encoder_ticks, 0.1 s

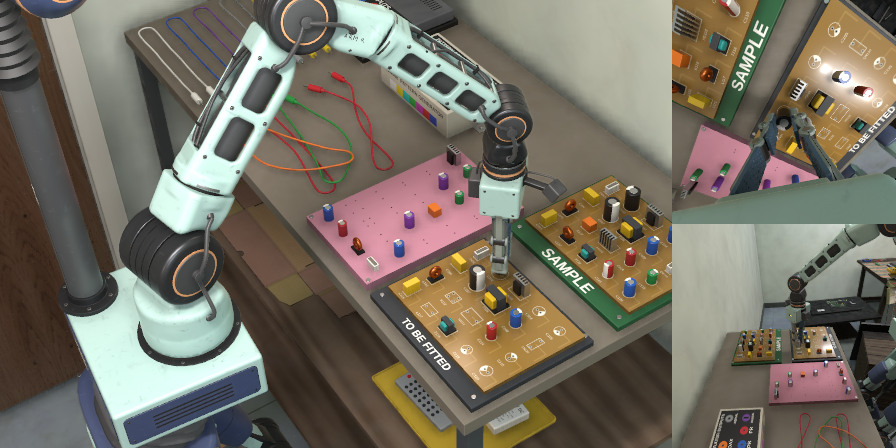R joints -16 37 -27 101 22 47 19, 533 -36 47, 0 0 -100, -65 -76 0, 23. Torso joints 363. Camera -176 -1094 1312, 28 68 -68, 89 -44 -7
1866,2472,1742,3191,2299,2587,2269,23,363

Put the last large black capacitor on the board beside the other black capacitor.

1856,2481,1728,3194,2317,2583,2255,13,363
